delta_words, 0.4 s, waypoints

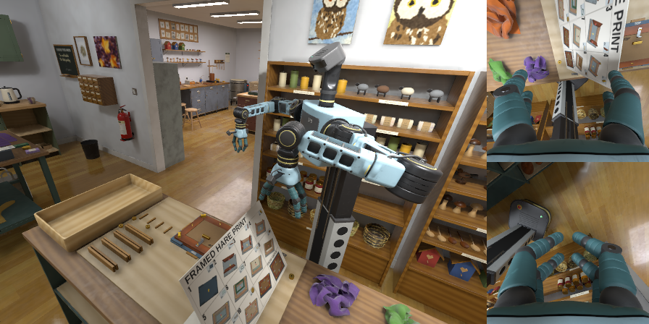R -3 518 1293, 0 100 0, -53 0 85, 12, tips 18 -14 131, 19 14 131, -19 14 131, -19 -14 131. L 137 410 590, 0 100 0, -75 0 66, 112, tips 19 66 131, 19 -66 131, -19 -66 131, -19 66 131. Base. Camera 787, 2 42 91, 100 -4 0

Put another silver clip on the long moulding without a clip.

R right 1 away 1 close 1t500500500i500500500m500500500r500500500 L right 1 up 1 away 1 tipaway 0 B502518469
